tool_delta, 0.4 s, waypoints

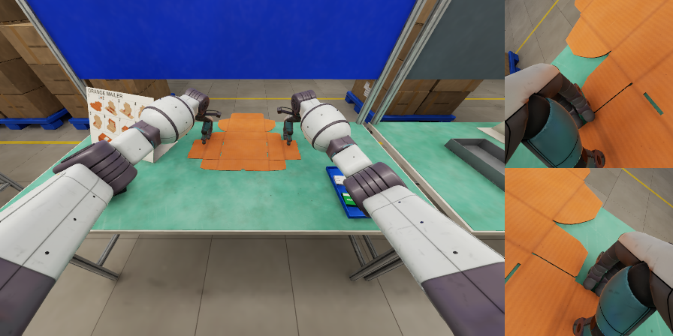R 196 544 771, -1 98 -20, 2 20 98, 45, tips 21 25 153, 30 91 155, 6 91 155. L -259 542 778, -21 96 -19, -2 -20 -98, 45, tips 22 -25 153, 30 -90 155, 6 -91 155. Base. Head 0 45. Camera 571, 0 71 71, 100 0 0

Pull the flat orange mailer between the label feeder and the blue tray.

R501501502501500500499t500500500i500500499m500500500 L500499503499500500499t500501500i500500500 B453486497
